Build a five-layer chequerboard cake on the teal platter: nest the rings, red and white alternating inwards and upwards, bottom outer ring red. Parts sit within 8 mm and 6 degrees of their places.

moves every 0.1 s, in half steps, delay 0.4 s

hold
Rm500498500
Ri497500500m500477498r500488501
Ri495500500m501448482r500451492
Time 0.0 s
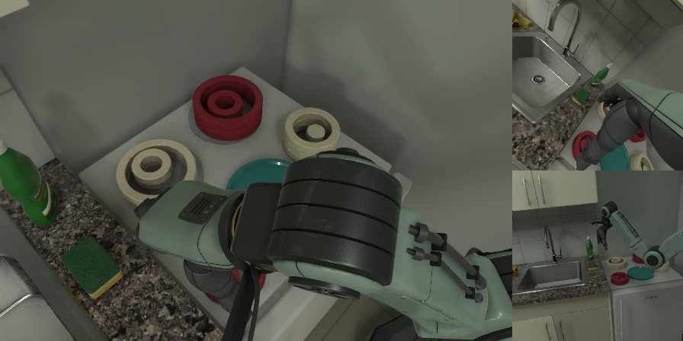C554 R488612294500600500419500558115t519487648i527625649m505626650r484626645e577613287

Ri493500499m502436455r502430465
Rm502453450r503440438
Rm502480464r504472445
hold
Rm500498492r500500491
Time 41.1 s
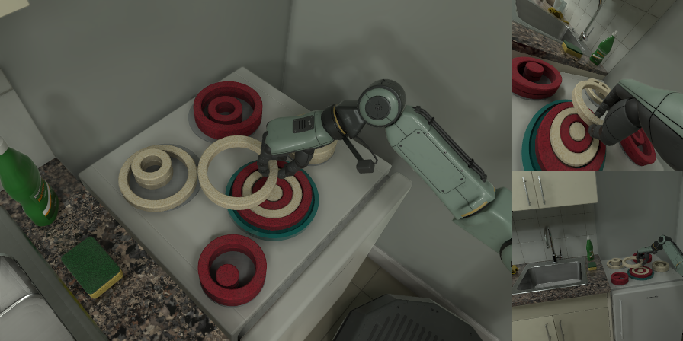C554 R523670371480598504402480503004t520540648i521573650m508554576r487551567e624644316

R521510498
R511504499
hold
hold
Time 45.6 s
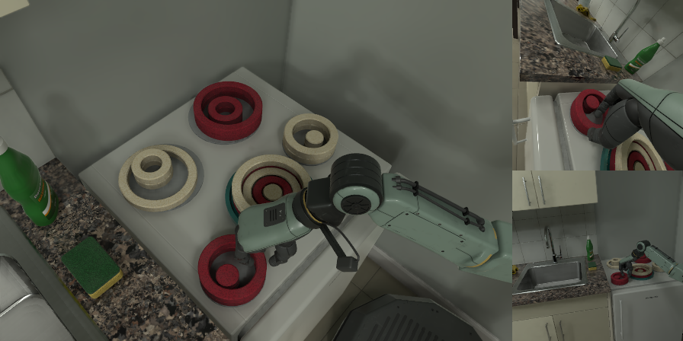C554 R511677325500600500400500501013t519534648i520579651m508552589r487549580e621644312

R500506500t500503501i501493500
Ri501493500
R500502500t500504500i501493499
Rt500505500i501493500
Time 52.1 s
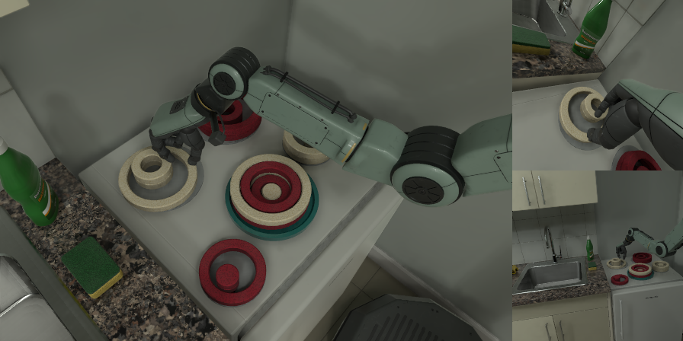C554 R464671381504600499402504517014t519533648i521580650m508552589r487548580e567616342

hold
hold
hold
R503514501
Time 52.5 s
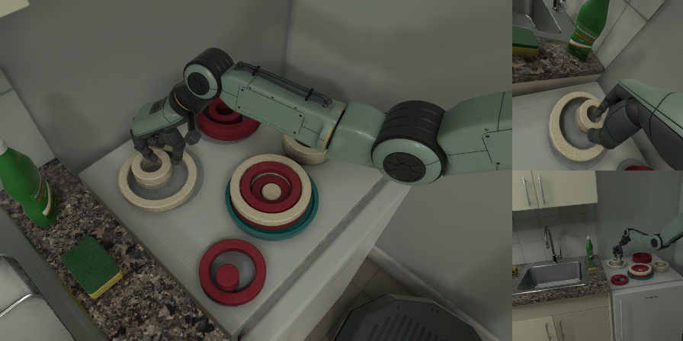C554 R457673383504600499402504518014t519533648i521580650m508552589r487548580e562610344

R503526501
R500526500
R500520500
R500516500
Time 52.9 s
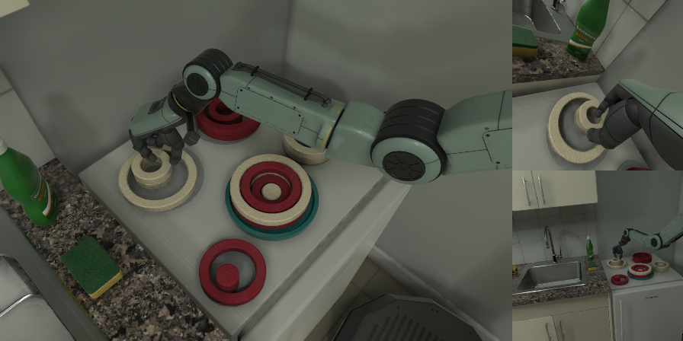C554 R457674383504600499402504518014t519533648i521580650m508552589r487548580e562611344

R500512500t500501500i500499500
R500506500t500504500i500496500
R500504500
R500504500t500504500i500495500
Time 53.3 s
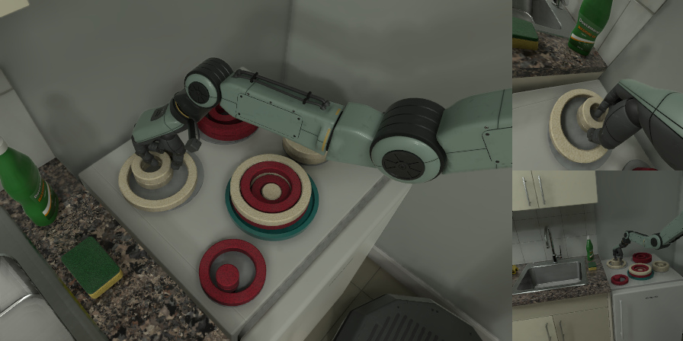C554 R457679383504600499402504518014t519533648i521580650m508552589r487548580e562610344

Rt500503500i501495500
Rt500503500i501495500
Rt500499500i500499500
Rt500503499i500497499m500500499r500500499
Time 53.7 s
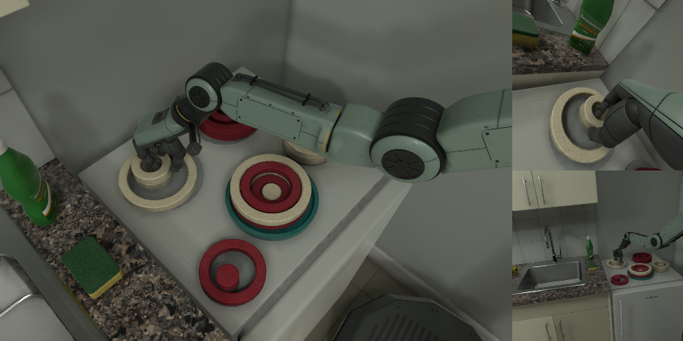C554 R457681383504600499402504518009t520536648i521577650m508552589r487548580e562610344

Ri500497499m500500496r500500497
Rt500505499i500496499r500500496
R500492500m500500496
R502484499t501505499i501496499m500500496r500500496
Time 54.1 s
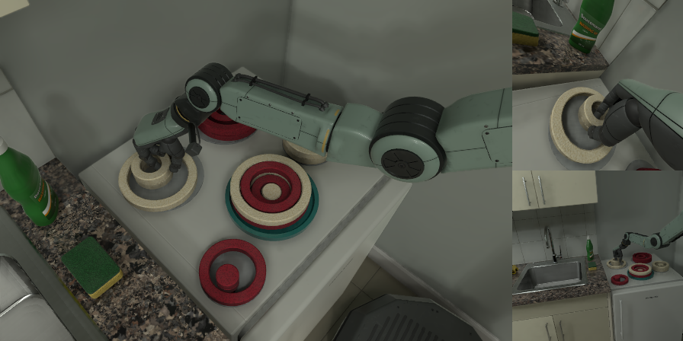C554 R457681383504600499402504518007t520537649i521574650m508552589r487548580e562610344

R506470499m500500496
R513458498m500500497r500501497
R530456494i501495498m500500498r500501498
R550458488499502498500r500501498
